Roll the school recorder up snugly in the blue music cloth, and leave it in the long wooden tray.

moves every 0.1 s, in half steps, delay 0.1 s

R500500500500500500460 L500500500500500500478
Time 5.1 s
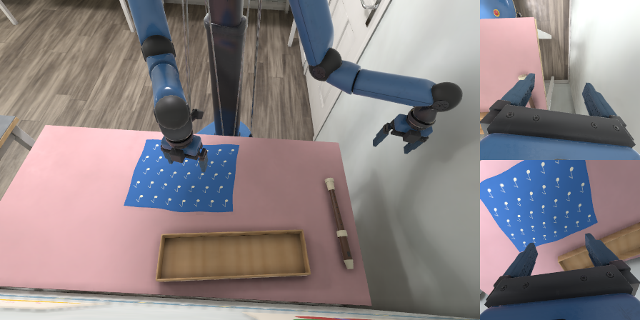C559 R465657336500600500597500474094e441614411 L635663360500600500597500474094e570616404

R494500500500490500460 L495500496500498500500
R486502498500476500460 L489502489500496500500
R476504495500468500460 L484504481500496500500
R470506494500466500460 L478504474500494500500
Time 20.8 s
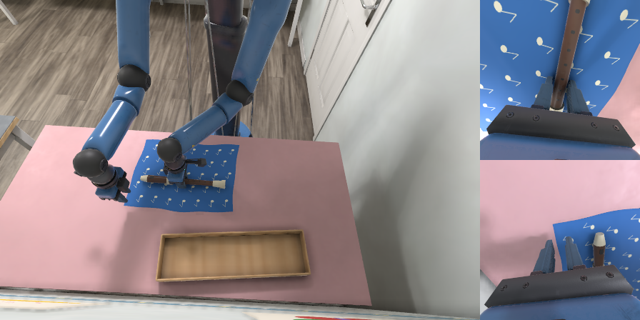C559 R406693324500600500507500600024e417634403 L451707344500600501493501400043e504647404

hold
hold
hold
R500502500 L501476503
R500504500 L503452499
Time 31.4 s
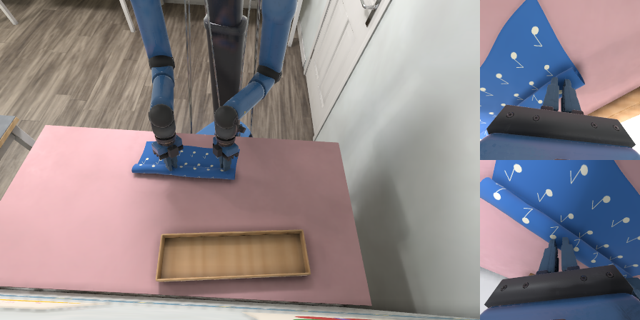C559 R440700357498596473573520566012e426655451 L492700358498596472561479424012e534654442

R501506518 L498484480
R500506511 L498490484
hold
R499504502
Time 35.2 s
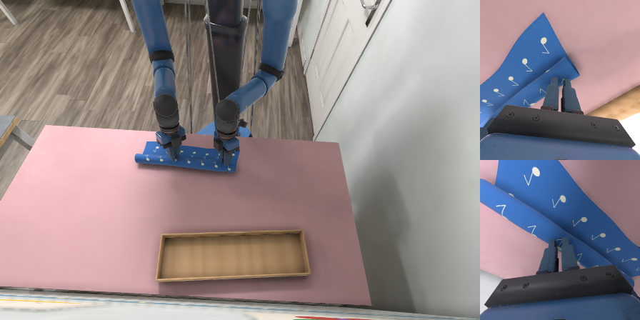C559 R441700368497596472574521564012e424655461 L492698360497596473559480422012e536654443

R501508518 L498508488
R501508518 L500512504
R501506518 L502512516
R501504518 L503508519
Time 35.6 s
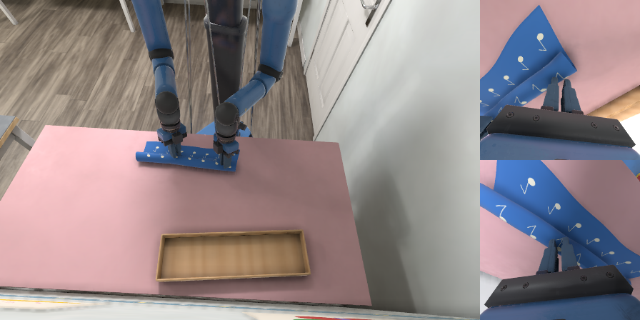C559 R442701372497596472574521564012e424655464 L492699360497596473559480422011e535654443

R502494516 L503510519
R501486509 L501510518
R499484491 L501510518
R498486473 L503510519
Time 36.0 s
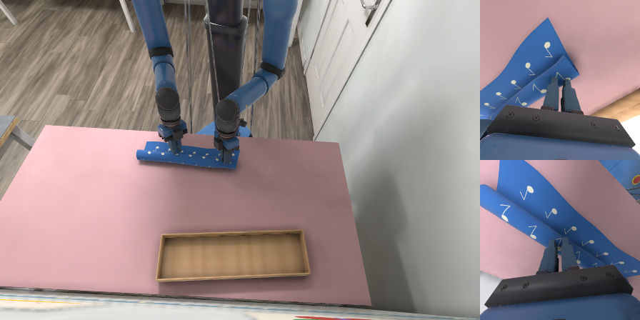C559 R442698374497596472574521564012e423655466 L492700364497596472559479422011e538653446

R498492469 L503510519
R497502475 L503510519
R499510491 L505512519
R501512507 L505512519
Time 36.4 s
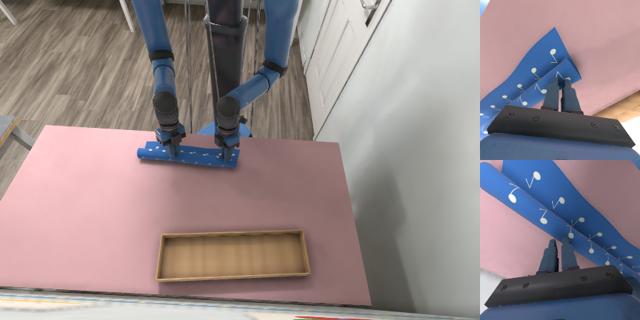C559 R441698369497596472574521564012e424655461 L493700368497596472559479422012e541653449

R502510516 L503510519
R502508516 L503508519
R502508516 L502500516
R502508516 L503490510
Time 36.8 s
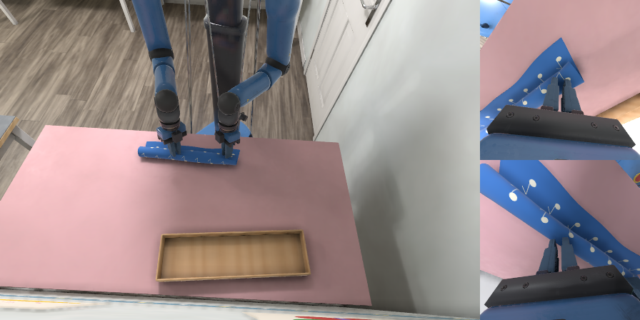C559 R442699373497596472574521564012e423655465 L493700372497596472559479422012e543652451

R501508518 L500486494
R501510520 L498488480
R501510520 L496492472
R501510520 L497500475
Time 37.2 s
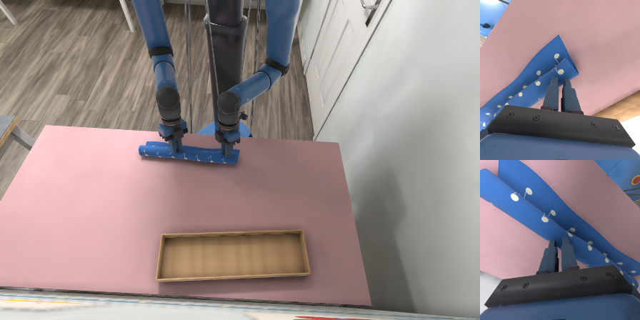C559 R442700376497596472574521564012e423655468 L493698370497596472559480422012e542652450

R501510518 L499510491
R502508516 L501512507
R503508519 L502510516
R501504520 L502510516
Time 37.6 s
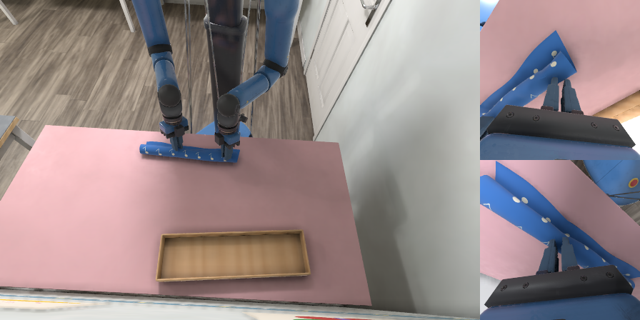C559 R443701380497596472574521564012e421654471 L493699369497596473559480422011e541653449

R500496515 L502510516
R501486509 L502510516
R501482492 L504510517
R499486480 L503512519
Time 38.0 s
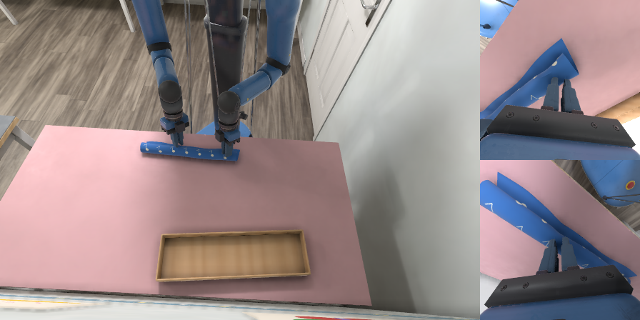C559 R443698382497596472574521564012e420654473 L493699373497596472559479422011e544652452

R498490484 L504512521
R499492493 L504512521
L503512519
L502510516
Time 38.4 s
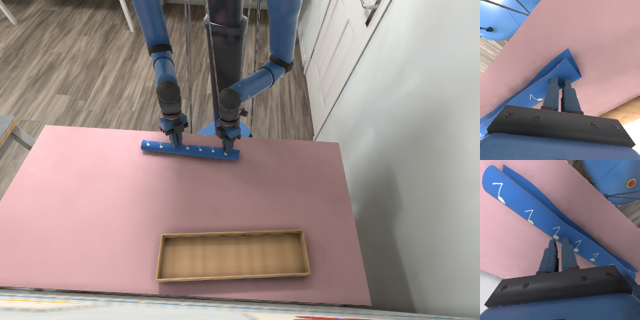C559 R443697380497596472574521564012e421654471 L494700377497596472559479422011e547650454

L501510518
L501506518
R501500503 L504490512
L501474507
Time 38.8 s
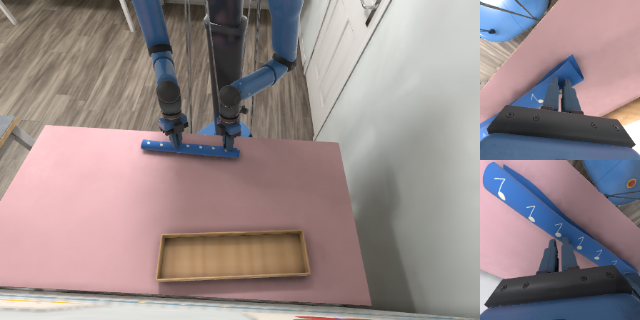C559 R443697380497596472574521564012e421654471 L494700381497596472559479422012e550650455

L499478502
hold
hold
hold
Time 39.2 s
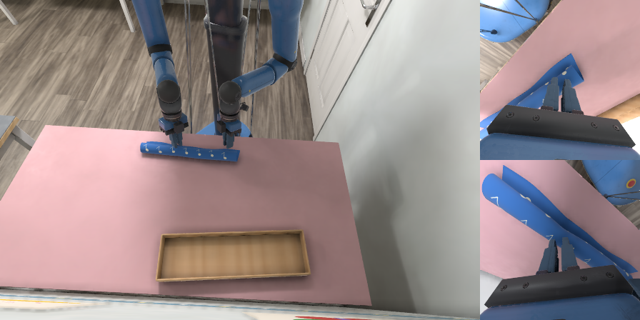C559 R443697380497596472574521564012e421654472 L494697381497596473559480422012e550650455

hold
hold
R499500502
hold
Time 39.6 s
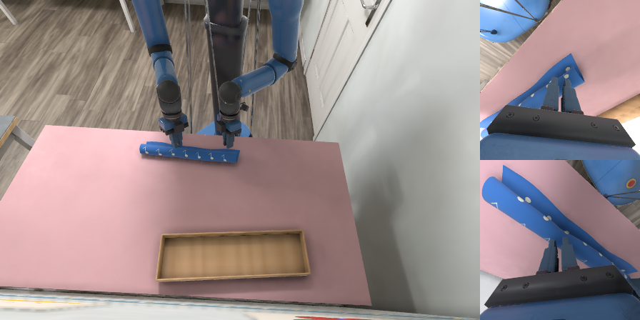C559 R443697380497596472574521564012e421654472 L494697381497596473559480422012e550650455

R501500498 L499500497
R501502487 L497500475
R498504478 L497502454
R497504475 L496504451
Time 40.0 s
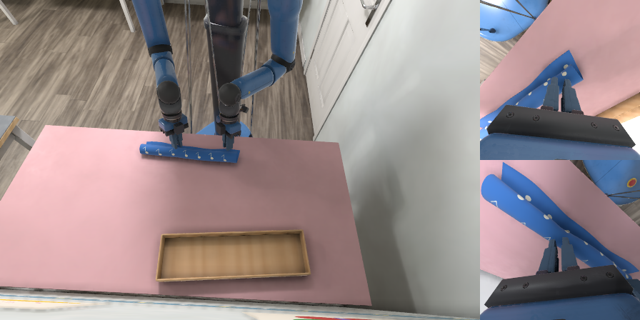C559 R443697379497596472574521564012e421654471 L494697377497596473559479422012e548650454

R499504480500498500500 L496504464501498498500
R499510491 L499500491
R499514502 L502498516
R502510512 L502498520
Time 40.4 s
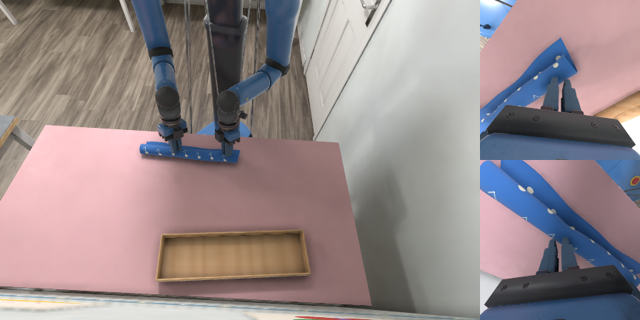C559 R442699375497596473573521565012e423655468 L493698373498596473560479423012e543652451

R502506516 L501500513
R501506518 L501500509
R501506518 L501500507
R501506518 L501500507
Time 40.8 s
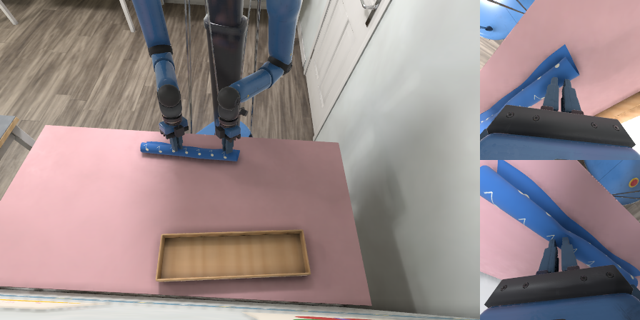C559 R443700379497596472573521565012e422654470 L494697375498596473560479423012e545651452

R502506520 L500500506
R502508520 L500500506
R501508518 L501498507
R501508518 L500496504
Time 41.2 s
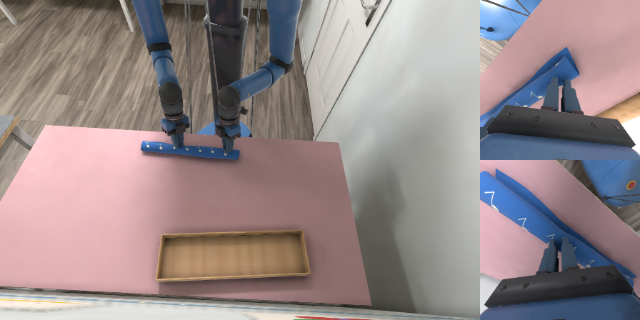C559 R443700383497596472573521565012e420654475 L494697377498596473560479423012e546651453

R501506518 L499496502
R501506520503500499497
R501504518503500499494
R501488513502500501494 L502498501
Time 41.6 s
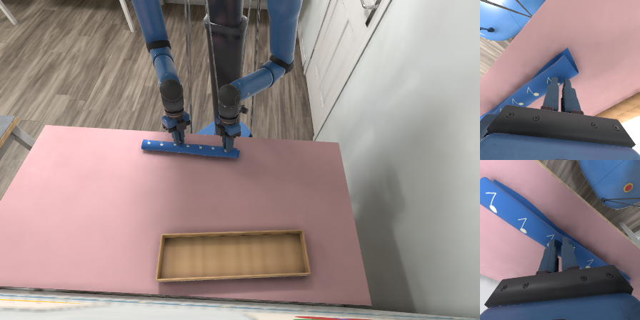C559 R444701387497596473573520565012e418653478 L494697377498596473560479423012e547651453

R501472509500500500494 L501498503
R500478504500500500509
hold
hold
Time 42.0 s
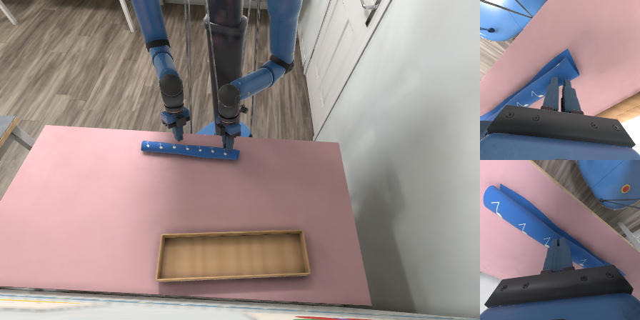C559 R444697388497596472573521565003e418653478 L494697378498596473560479423012e547651453

hold
hold
hold
R500498500
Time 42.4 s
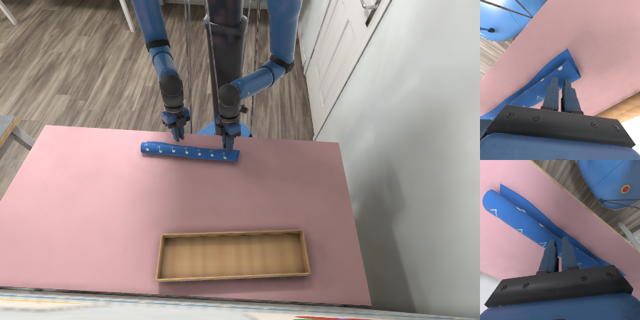C559 R444697388497596473573521565012e418653478 L494697378498596473560479423012e547651453

hold
hold
hold
R477496493 L491500501504512500540
R451492487 L480500502508524497540
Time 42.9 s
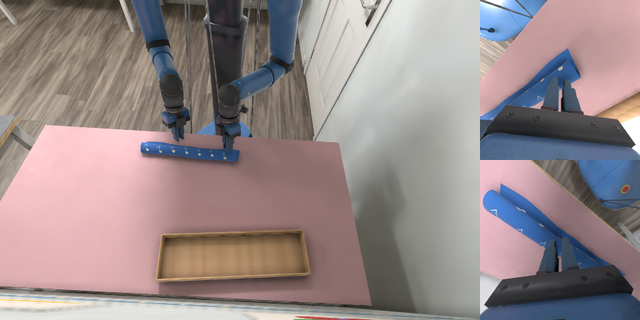C559 R444697388497596473573521565012e418653478 L494697378498596473560479423012e547651453

R431490483 L467500502509528495540
R417488481 L455500499509528495540
R411486479500502500500 L444500499510528496540
R412484477 L434500499510526496531
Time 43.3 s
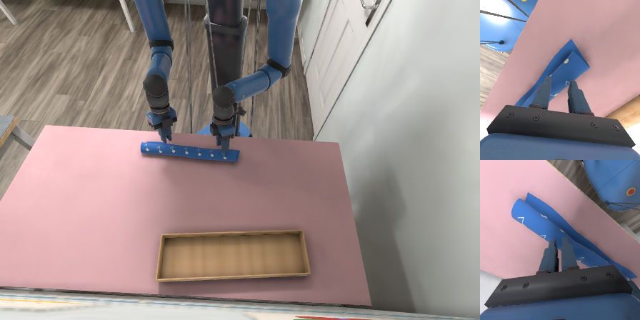C559 R427694384498596473573520565012e424653478 L485697378496598480540484410049e541653445

R410486476 L430500497510526496500
R410486478 L430498497510528496500
R410486478 L429498499510528497500
R413486480 L431498500510528497500
